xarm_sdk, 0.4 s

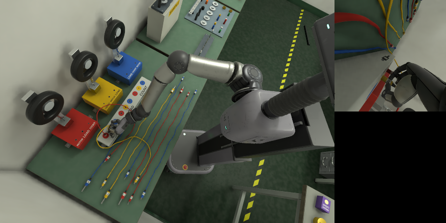R 637 -9 67, 90 -14 -40, 15 99 -2, 4, tips 14 28 89, 15 51 92, 6 38 52, -8 36 47. Base. Camera 474 205 891, -15 -36 -92, -99 -2 17
arm.set_servo_cartesian([637.2, -9.3, 67.0, -177.8, 66.2, 173.4])
arm.set_gripper_position(41)
arm.move_thumb(13.6, 27.8, 89.3)
arm.move_index(15.0, 50.7, 91.9)
arm.move_middle(5.7, 37.8, 52.5)
arm.move_ring(-8.3, 36.0, 46.7)
base.move(0.0, 0.0, 0.0)

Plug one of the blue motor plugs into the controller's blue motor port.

arm.set_servo_cartesian([601.4, -11.3, 111.7, -175.1, 64.4, 176.4])
arm.set_gripper_position(120)
arm.move_thumb(14.5, 22.4, 90.0)
arm.move_index(14.0, 56.8, 91.4)
arm.move_middle(5.7, 35.7, 60.0)
arm.move_ring(-8.2, 34.4, 52.9)
base.move(0.0, 0.1, 0.0)
